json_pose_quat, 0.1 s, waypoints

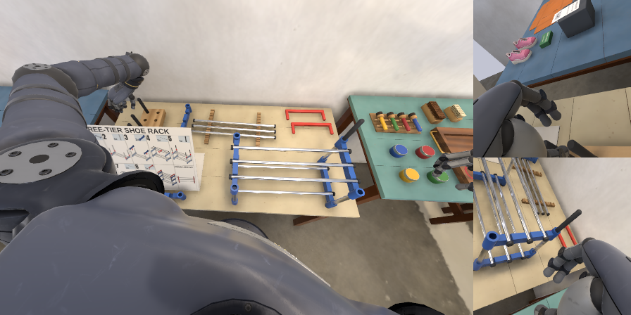R 471 -399 343, 0 0 -100, 42 91 0, 36, tips 15 21 124, 24 72 126, 6 72 125, -10 40 66, -21 40 60. L 388 692 180, -10 14 -99, 76 -63 -16, 32, tips 15 -23 124, 24 -70 125, 6 -71 125, -10 -40 66, -21 -39 60. Base. Head 25 63. Camera 108 27 751, 41 19 -89, 42 -91 0
{"right": {"position": [0.471, -0.399, 0.343], "rotation": [0.000, 0.215, 0.977, 0.000], "gripper": 0.036, "thumb": [0.015, 0.021, 0.124], "index": [0.024, 0.072, 0.126], "middle": [0.006, 0.072, 0.125], "ring": [-0.010, 0.040, 0.066], "little": [-0.021, 0.040, 0.060]}, "left": {"position": [0.388, 0.692, 0.180], "rotation": [0.083, -0.902, -0.424, 0.014], "gripper": 0.032, "thumb": [0.015, -0.023, 0.124], "index": [0.024, -0.070, 0.125], "middle": [0.006, -0.071, 0.125], "ring": [-0.010, -0.040, 0.066], "little": [-0.021, -0.039, 0.060]}, "base": [0.000, 0.000, 0.000], "head": [0.437, 1.100]}

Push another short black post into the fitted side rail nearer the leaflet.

{"right": {"position": [0.470, -0.400, 0.342], "rotation": [-0.001, 0.213, 0.977, 0.001], "thumb": [0.015, 0.020, 0.124], "middle": [0.005, 0.072, 0.125], "little": [-0.021, 0.040, 0.059]}, "left": {"position": [0.388, 0.694, 0.164], "rotation": [0.085, -0.902, -0.424, 0.013], "gripper": 0.033, "index": [0.024, -0.070, 0.126], "middle": [0.006, -0.070, 0.125], "ring": [-0.010, -0.040, 0.065], "little": [-0.021, -0.039, 0.059]}, "head": [0.431, 1.100]}
